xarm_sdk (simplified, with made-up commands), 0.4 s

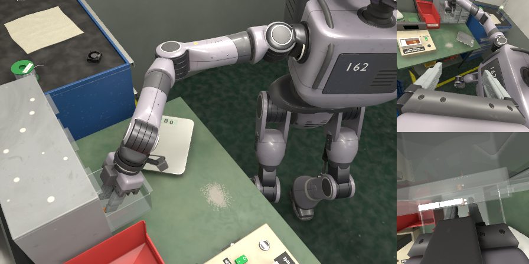R 432 -707 140, 24 -43 -87, -88 -48 0, 28. L 363 27 425, -22 -78 -59, -97 12 21, 94. Camera 842 -561 912, -62 9 -78, 7 100 5
right.set_servo_cartesian([432.3, -706.8, 139.7, -179.8, -29.6, -61.5])
right.set_gripper_position(249)
left.set_servo_cartesian([362.5, 26.8, 425.0, 160.8, -51.2, -81.8])
left.set_gripper_position(850)

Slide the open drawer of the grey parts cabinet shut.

right.set_servo_cartesian([406.8, -660.1, 218.9, -179.7, -29.8, -61.6])
left.set_servo_cartesian([362.2, 27.4, 425.3, 160.8, -51.2, -81.8])
